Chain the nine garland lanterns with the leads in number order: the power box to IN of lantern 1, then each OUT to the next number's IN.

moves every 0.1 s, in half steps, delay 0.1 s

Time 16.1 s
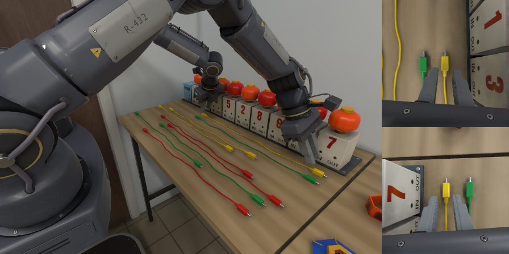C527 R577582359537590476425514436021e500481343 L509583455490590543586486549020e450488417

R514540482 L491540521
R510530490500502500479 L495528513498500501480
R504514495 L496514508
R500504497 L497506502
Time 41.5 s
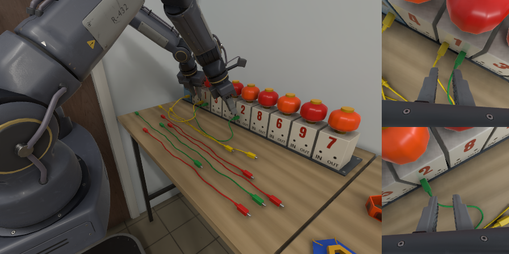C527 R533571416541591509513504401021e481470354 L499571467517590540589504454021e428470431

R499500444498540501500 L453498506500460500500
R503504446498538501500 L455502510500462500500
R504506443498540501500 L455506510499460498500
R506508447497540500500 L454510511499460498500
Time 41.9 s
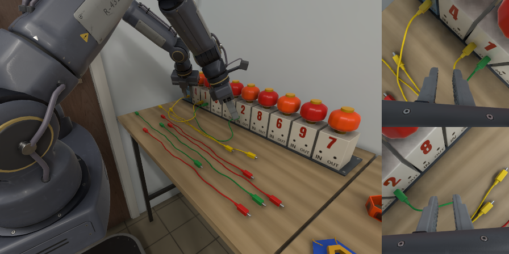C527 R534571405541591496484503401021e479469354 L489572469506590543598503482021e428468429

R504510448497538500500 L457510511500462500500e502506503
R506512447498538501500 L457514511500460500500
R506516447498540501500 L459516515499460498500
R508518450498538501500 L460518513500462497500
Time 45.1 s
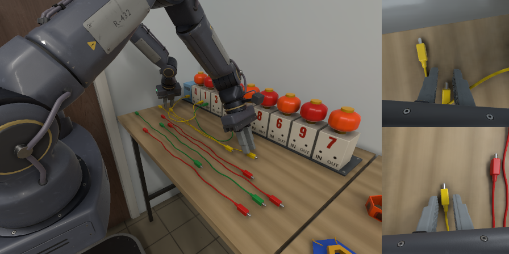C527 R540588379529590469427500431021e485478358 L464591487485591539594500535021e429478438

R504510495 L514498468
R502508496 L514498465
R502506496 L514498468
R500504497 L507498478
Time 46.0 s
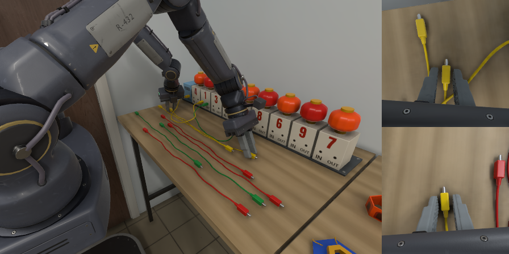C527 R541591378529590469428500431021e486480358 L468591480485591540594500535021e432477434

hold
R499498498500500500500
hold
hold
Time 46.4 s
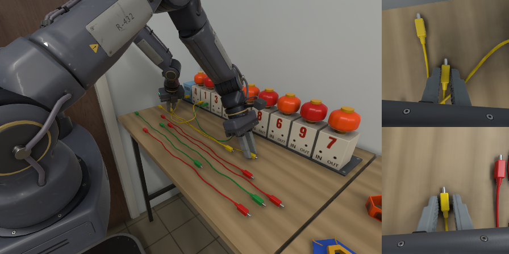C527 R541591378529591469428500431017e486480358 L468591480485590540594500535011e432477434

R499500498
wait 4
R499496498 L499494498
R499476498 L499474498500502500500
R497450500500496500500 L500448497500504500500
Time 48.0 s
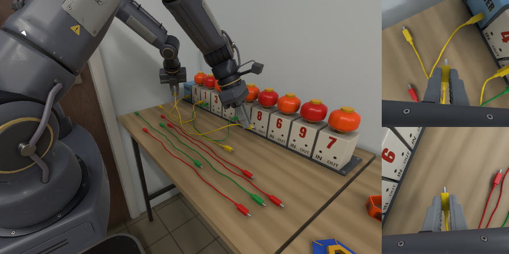C527 R538569387538591482456500410011e479465350 L477569473499590543600500502011e422463429

R496498542503462500500 L546498475500534500500
R497498544503462500500 L547500474500536500500
R497500544502460499500 L549498475500536500500
R496500542502462499500 L547498476500534500500
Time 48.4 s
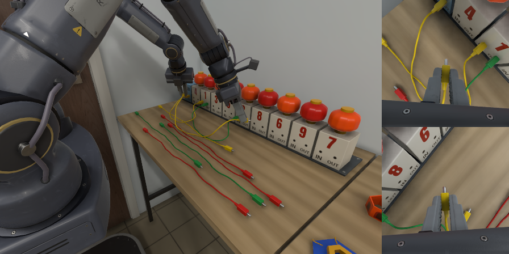C527 R538569398541591496486502401011e480465349 L488569467511590541596501473011e424465429

R494500543502462499500 L549500475500536500500
R495502545503462500500 L547504474500536500500
R498510546501462502500 L549510475500536500500
R503520545500462500500 L550522477500536500500
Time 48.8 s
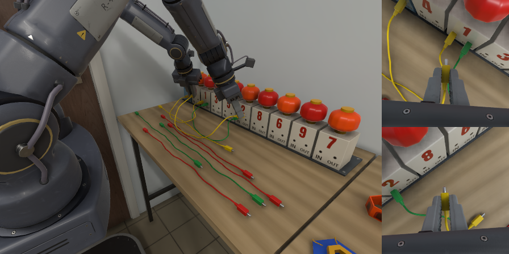C527 R537569406541591507510503401011e482466349 L497569463519590538588501453011e425467430

R504534544502462499500 L549534482500534500500
R506542543502462499500e541544503 L546542485500536500500
R507544534503460500500e545546497 L537544490502536499500
R509538523503464500500e540540491 L528538497502534499500
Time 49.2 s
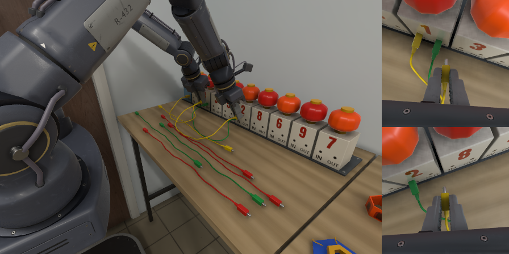C527 R538576416538591518537503407011e488473350 L508576459528591532573501431011e430474433

R507526513502472499500 L516526498500526500500
R503516505502480499500 L508516501500518500500
R501504502502490499500
R499500498500496500500 L500500500500504500500
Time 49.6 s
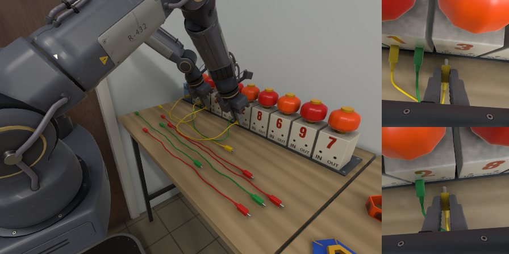C527 R540582419533590527557504418011e495479348 L512583459534591526558502418011e431480438

hold
hold
R510500503 L503500505
R517500507500500503500 L510500510498498501500
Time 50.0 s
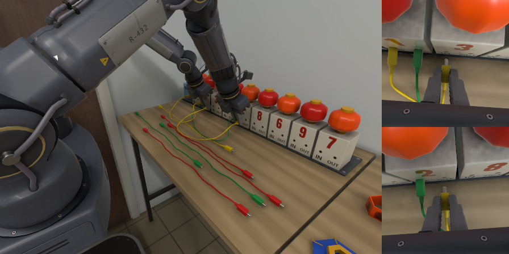C527 R540582419533590527557504418011e495479348 L512582459534591525557502418011e431481438

R519500509 L513500511
R513498508 L511498509
R513496508 L512498506
R516496508 L515496511
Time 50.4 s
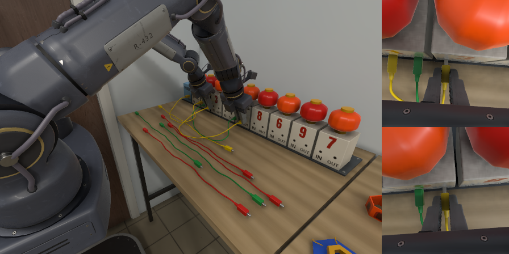C527 R543583421531591526557504418011e498483348 L515583461533591524557501418011e432484439

R523496511 L520496515
R524496513500502497500 L519496516502500499500
R520496508 L515496514
hold
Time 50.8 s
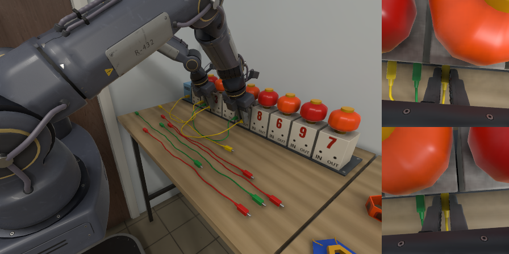C527 R544582423530592525557504418011e499486349 L516583462532592524557502418011e433487440

R517496507
hold
R516496506 L513496511
R506498501 L502498503
R497498495 L493500497
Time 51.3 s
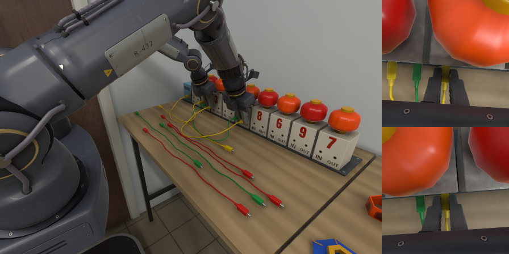C527 R544582423531592525557504418011e498486348 L516583462532592524557501418011e433486440

R495500493 L491500494
R495498493 Le496500505
hold
hold
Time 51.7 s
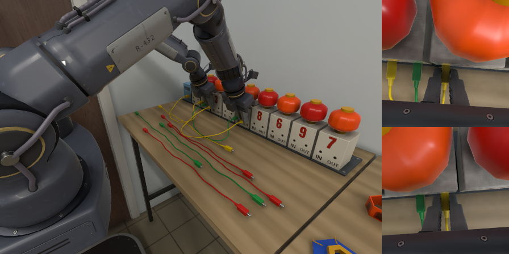C527 R544583423532591527557504418011e498484349 L516583462534591525557501418011e432484440

R499498496500500500510 L495498496500500503510
L496498498
hold
R498498497
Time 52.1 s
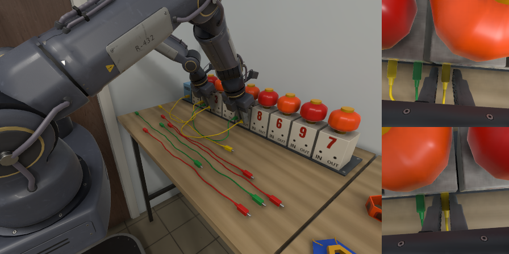C527 R544583423532591527557504418011e498484348 L516583462533591525557502418021e432485440

hold
R499496498 L499498498
R498494497 L495492496
R494490495500502500500 L491484494500498500500
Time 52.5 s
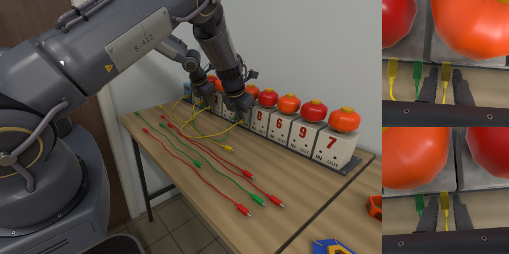C527 R544582422532591527557504418021e498484348 L516583462533591525557502418021e432485440

R490482493500512500500 L485472489500488500500
R486474490497522500500 L478460486500478497500
R483468487497530500500 L466454487500470497500
R480466485500536500500 L452458498500464500500
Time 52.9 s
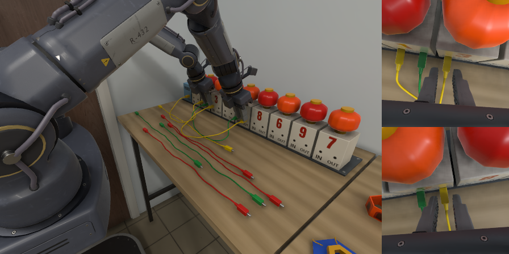C527 R542578420535591521545503411021e493479350 L511575460530591529568501426021e430476436

R477468482500538500500 L443468509500460500500
R478472479499538498500 L438480517500460500500
R476478473497540500500 L435488522500460500500
R474484470498540501500e473484510 L434492525500460500500
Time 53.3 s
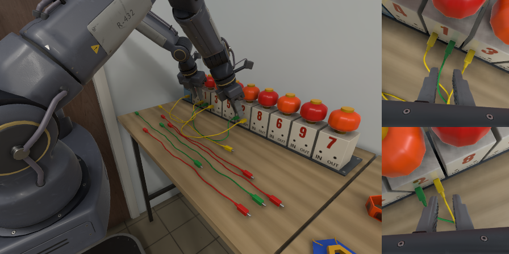C527 R537572416540591510519502402021e485473353 L499571463521591536586501449021e426468432

R472490468498538501500e476486507 L438496527500462500500
R473496465499538498500e475490510 L438500527500462500500
R473502465499538498500e478494513 L438504530500462500500
R474506464498540501500e479498515 L436506531501460502500
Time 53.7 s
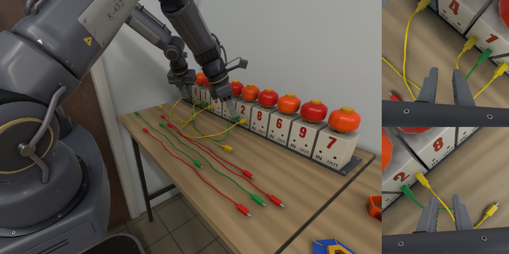C527 R532571410541591498491502400021e479470355 L486571469510591540597500474021e423465431

R474508464498540501500e482500516 L439506531501460502500
R477512465498538501500 L440510530500460500500
R477514465499540498500 L440512533502460499500
R480516465499540498500 L440514533502460499500
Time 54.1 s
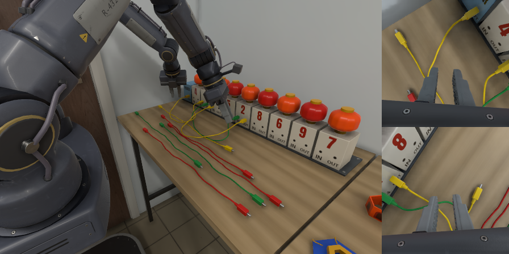C527 R527574403539591486463501407021e475470358 L473573476498591542600501503021e422465431

R481518467498538501500 L442516532500462500500
R481522467498538501500 L443518533500462500500
R485524469500538500500 L447524533500460500500
R489524471500538500500 L452526529500462500500e505524521
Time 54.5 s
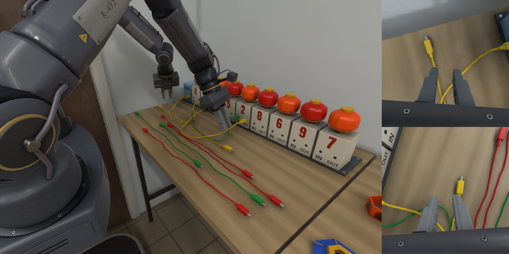C527 R524578396533591475439501421021e474472361 L462577483487591540595500531021e422467434

R493524476498538501500 L459526525500462500500e508528521
R496520481497538500500 L471524521502462499500e511528519
R499514488499530498500 L484520512502470499500
R500508493500520500500 L492512506500480500500
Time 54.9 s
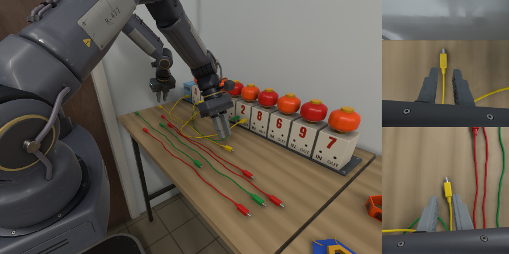C527 R523583393526591466421500439021e475477364 L455583488477591536584500554021e424472437

L496504501500490500500
hold
R499498498500500500500
hold
hold
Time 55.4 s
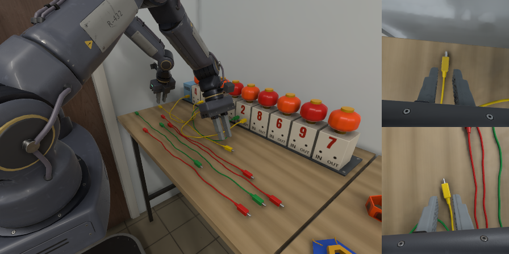C527 R523583392524591465418500442021e476477364 L455583488476591534582500558021e424473438

hold
R500500497
hold
hold
R500498497
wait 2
R500504493502494499500 L495510503500504500500
R499512488502486499500 L491522509500508500500
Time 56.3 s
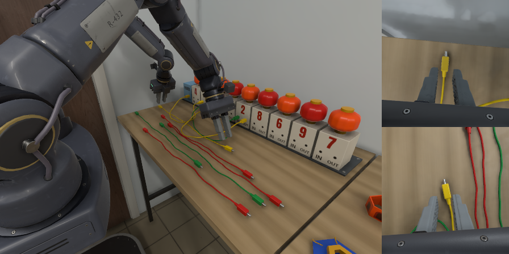C527 R523584392525591466419500441021e476477364 L455584488476591535582500557021e424473438

R501520487500484500500 L489526508500508500500
R505524487500488500500 L490524507500508500500
R507528485 L493520507
R508526487500498500479 L495516506500502500479
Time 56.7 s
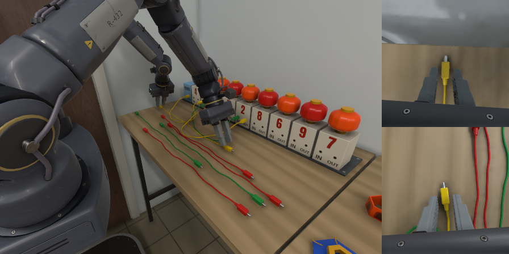C527 R524589389528591468425500434021e476478364 L453590490478591536585500553021e425476440

R506516491 L497510502
R502506496 L497504500
hold
R499500498
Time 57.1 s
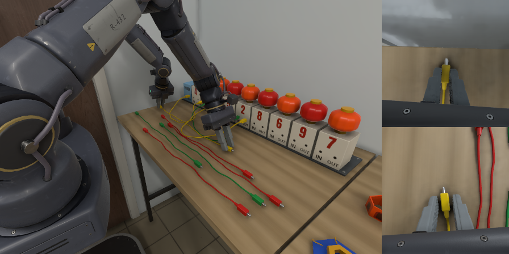C527 R525591388528591468425500434012e477480364 L453591491478591536585500552011e425477440

hold
R499496498 L499496498
R499476498 L499476498
R498450501502496499500 L500450497501502502500
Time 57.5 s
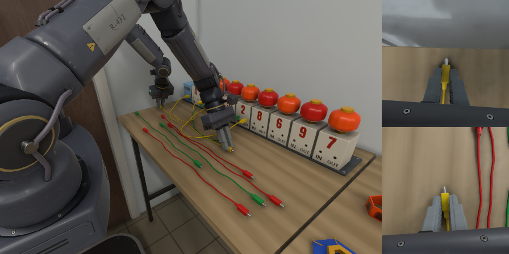C527 R525590389528591468425500434011e477479364 L453590491478591535585500552011e425476440

R493424507503488500500 L504424495501512502500
R487416517503478500500 L506414491502522503500
R483422534504470499500 L513420491502532503500
R483442544504466499500e488470479 L520440490502536506500
